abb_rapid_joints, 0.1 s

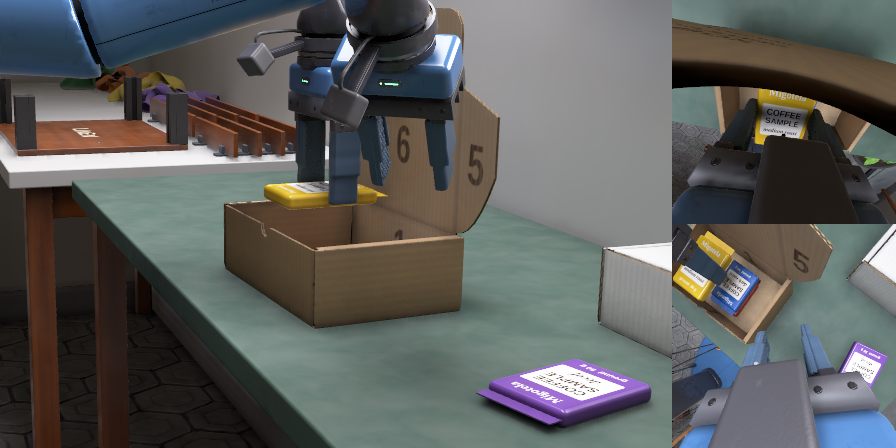R joints 4 8 99 29 -91 -58, 543 -137 156, 27 47 -84, 86 -51 -1, 44. L joints -19 17 85 0 -102 32, 512 66 105, 0 1 -100, 23 -97 -1, 68. Torso joints 753. Base. Camera 286 -1024 300, 21 96 -21, 98 -21 2
T_ROB_R: MoveAbsJ [3.8,8.3,99.0,29.3,-91.2,-58.5], vmax, fine, tool0;
T_ROB_R: g_MoveTo 44.3;
T_ROB_L: MoveAbsJ [-19.3,16.5,85.2,-0.4,-101.8,32.4], vmax, fine, tool0;
T_ROB_L: g_MoveTo 68.1;
Set_torso [753.4];
Set_base [0.0,0.0,0.0];

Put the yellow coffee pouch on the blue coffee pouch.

T_ROB_R: MoveAbsJ [4.3,15.1,91.3,31.0,-95.3,-66.2], vmax, fine, tool0;
T_ROB_L: MoveAbsJ [-21.2,18.6,77.1,0.1,-95.7,34.5], vmax, fine, tool0;
T_ROB_L: g_MoveTo 66.3;
